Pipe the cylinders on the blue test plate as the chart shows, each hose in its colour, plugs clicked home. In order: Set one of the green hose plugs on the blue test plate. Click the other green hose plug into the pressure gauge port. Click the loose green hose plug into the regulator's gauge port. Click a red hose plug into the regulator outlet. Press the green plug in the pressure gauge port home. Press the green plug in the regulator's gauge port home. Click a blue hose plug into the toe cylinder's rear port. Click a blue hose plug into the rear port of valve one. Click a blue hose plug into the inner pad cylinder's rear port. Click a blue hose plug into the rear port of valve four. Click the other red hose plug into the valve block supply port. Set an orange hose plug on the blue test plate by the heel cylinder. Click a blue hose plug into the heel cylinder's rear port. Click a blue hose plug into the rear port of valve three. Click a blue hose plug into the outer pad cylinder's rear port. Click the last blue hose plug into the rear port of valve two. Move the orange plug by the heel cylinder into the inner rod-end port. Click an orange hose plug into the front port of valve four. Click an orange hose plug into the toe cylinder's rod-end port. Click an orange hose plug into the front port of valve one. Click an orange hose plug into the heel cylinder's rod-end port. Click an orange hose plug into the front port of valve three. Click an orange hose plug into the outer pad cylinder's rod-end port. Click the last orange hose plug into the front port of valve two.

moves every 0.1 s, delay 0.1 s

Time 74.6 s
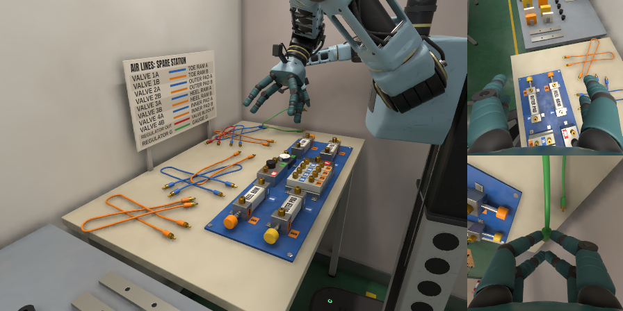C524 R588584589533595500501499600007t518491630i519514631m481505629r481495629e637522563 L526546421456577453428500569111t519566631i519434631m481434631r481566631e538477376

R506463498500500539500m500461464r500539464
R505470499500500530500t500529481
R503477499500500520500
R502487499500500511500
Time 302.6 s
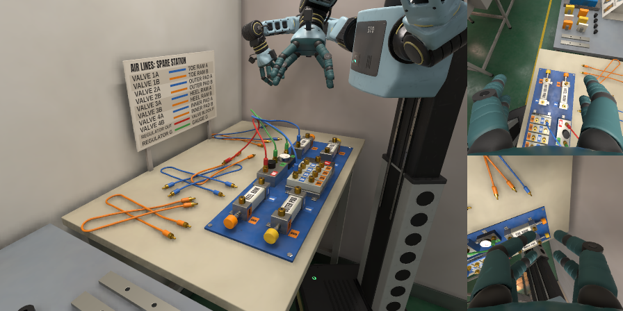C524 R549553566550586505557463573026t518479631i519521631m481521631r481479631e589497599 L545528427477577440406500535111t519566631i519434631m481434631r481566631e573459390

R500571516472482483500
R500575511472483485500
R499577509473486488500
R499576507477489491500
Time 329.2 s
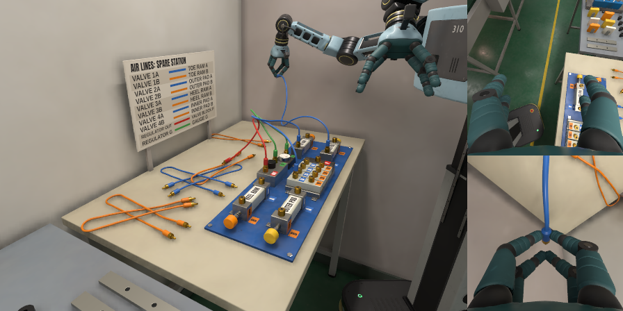C524 R556549604495596526403501477008t519490631i519514631m481506630r481495630e629523569 L589528401478576440406501535111t519566631i519434631m481434631r481566631e617459363

Ri502474487 B470520501
Ri502474487 B480514501
Ri502474487
Ri502475487
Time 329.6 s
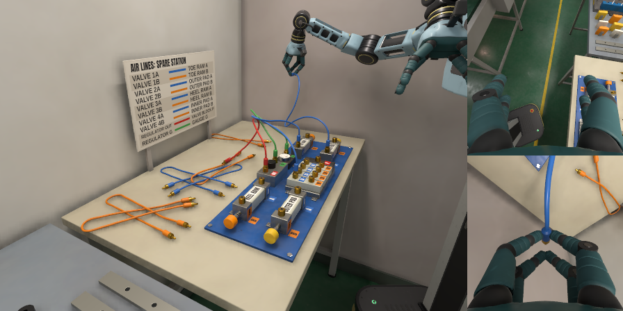C524 R571546593493596527403499477008t519490631i519514631m481506630r481495630e640523561 L604528390476577440406499535111t519566631i519434631m481434631r481566631e629459355

Ri502475487
Ri502474487
Ri502474487
Ri502474487
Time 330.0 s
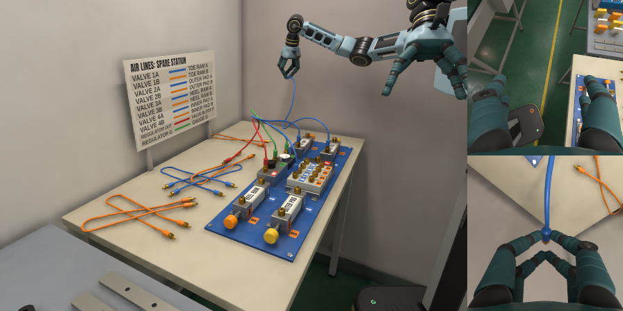C524 R566549596494596526403501477008t519490631i519514631m481506630r481495630e640523561 L599528394478576439406501535111t519566631i519434631m481434631r481566631e629459356

Ri502474487
Ri502474486
Ri502474486
Ri502474486
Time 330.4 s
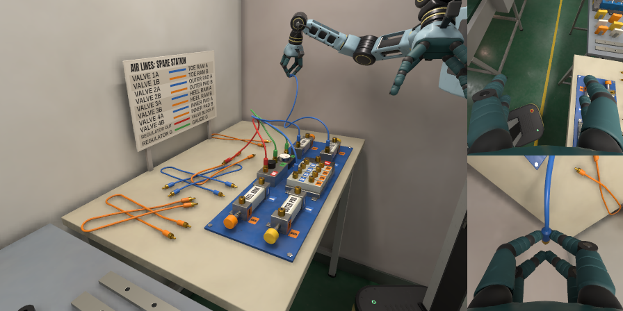C524 R568548595494596527403500477008t519490631i519514631m481506630r481495630e640523561 L601528392477577440406500535111t519566631i519434631m481434631r481566631e629459355

Ri502474486
Ri502474486
Ri502474486
Ri503474486
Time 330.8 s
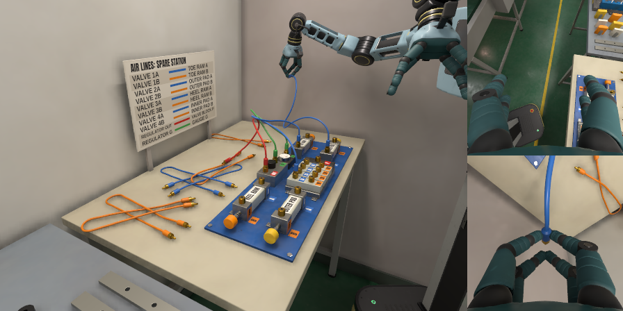C524 R568548595494596527403500477008t519490631i519514631m481506630r481495630e640523561 L601528393477577440406500535111t519566631i519434631m481434631r481566631e629459355

Ri503474486
Ri503474486
Ri503474486
Ri503474486
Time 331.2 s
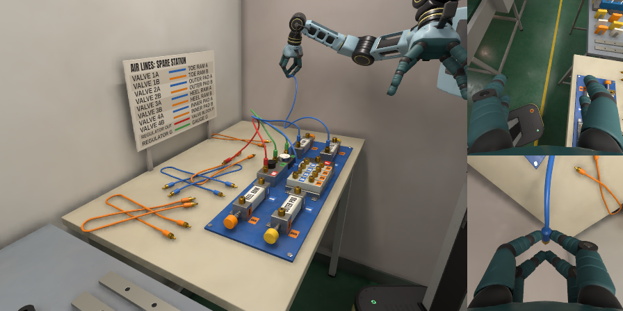C524 R568548595494596527403500477008t519490631i519514631m481506630r481495630e640523561 L601528393477577440406500535111t519566631i519434631m481434631r481566631e629459356

R500499496500498500500i503474486
R496500493500495500500t499515493i503474486
R488501488499488500500i503474486
R479503481498479499500i503474486
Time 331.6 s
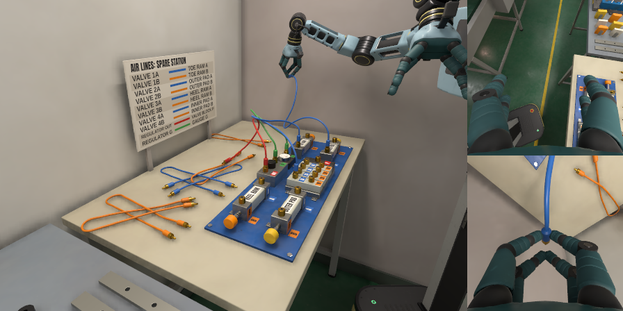C524 R567548594493596526403500474008t518490631i519514631m481506630r481495630e640523561 L601528393477577440406500535111t519566631i519434631m481434631r481566631e629459355

R472504474498469499500i503474486
R466505469497461499500i503474486
R465505466497456498500i503474486
R465505465497453498500t501516492i503472484m500477486r500522486
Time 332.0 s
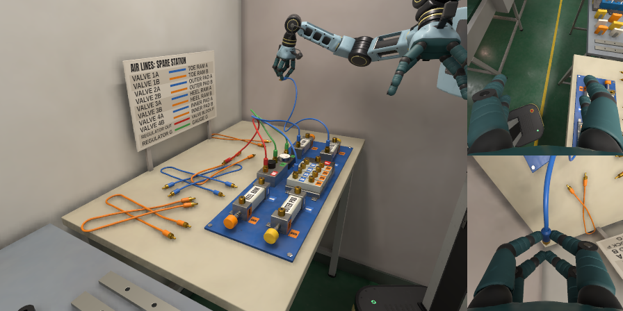C524 R557550586487597520418501442008t518490631i519514631m481506630r481495630e635523558 L601528393477577440406500535111t519566631i519434631m481434631r481566631e629459355

R467504465498452498500t501520490i503468480m500473482r500526482
R470504464498451497500t501523487i502464475m500469477r500530477
R474504464499451497500t500526485i502460471m500466473r500534473
R477504462499451497500t500528482i502458466m500463468r500537468
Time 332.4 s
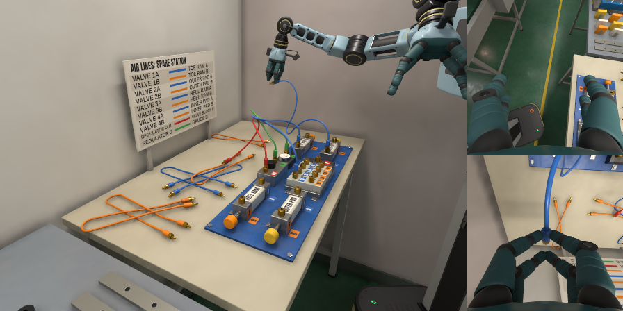C524 R546552575483598508461501408007t518490630i519513631m481505630r481496630e627522553 L601528393477577440406500535111t519566631i519434631m481434631r481566631e629459356

R481503461500451497500t500531479i502455461m500460463r500539463
R485502459500451498500i502455461
R489502459500450498500t500530480i502455461
R492502458501450498500i502455461
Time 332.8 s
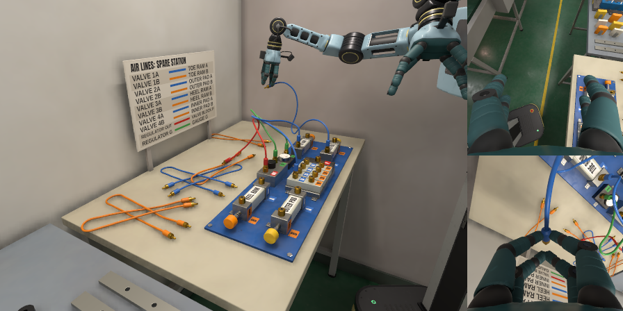C524 R539553562485599498516501401006t518491630i519513631m481505630r481496629e621519547 L601528393477577440406500535111t519566631i519434631m481434631r481566631e629459356

R496501458501450499500i502455461
R500500458500451500500i502455461
R504500457500451500500i502455461
R507500458500451500500i502455461
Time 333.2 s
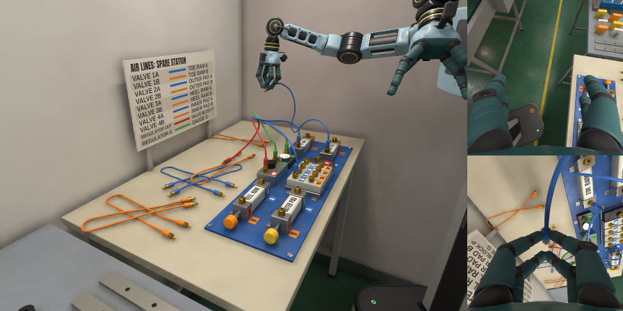C524 R537554548489599491567501426006t518491630i519513631m481505630r481496629e617519543 L601528393477577440406500535111t519566631i519434631m481434631r481566631e629459356

R510500458500451500500i502455461e494508491
R511500459500450500500i502455461e495507491
R513500459500450499500i502455461
R514499459500451499500i502455461
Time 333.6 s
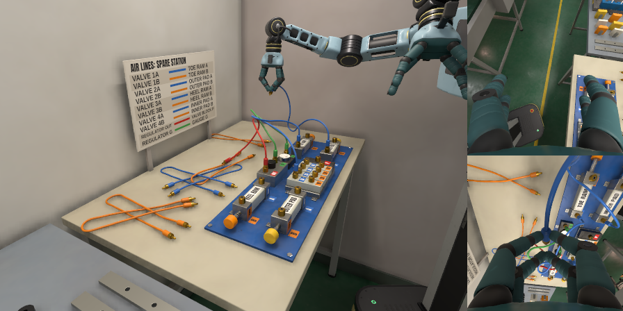C524 R540555535495599487596501473006t518491630i519513631m481505630r481496629e617521541 L601528393477577440406500535111t519566631i519434631m481434631r481566631e629459356

R516499459500451499500i502455461e498494499
R518499458500452500500i502455461e498489503
R521499458503453501500i502455461e501488506
R524500457507454503500i502455461e503490507
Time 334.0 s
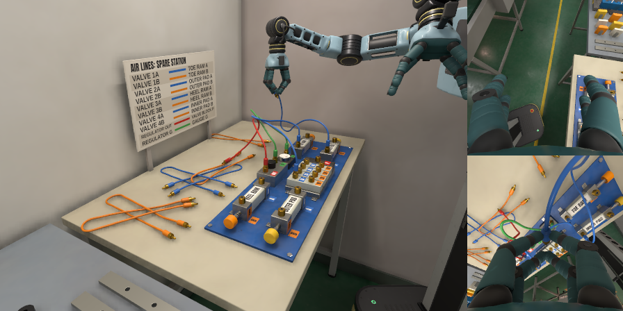C524 R545555521503599488596501529006t518491630i519513631m481505630r481496629e616521541 L601528393477577440406500535111t519566631i519434631m481434631r481566631e629459356

R528502453512460506500i502455461e504494507
R532503447517470511500i502455461
R538505442520481516500t500529481i502455461
R543505440522491520500i502455461e497497497
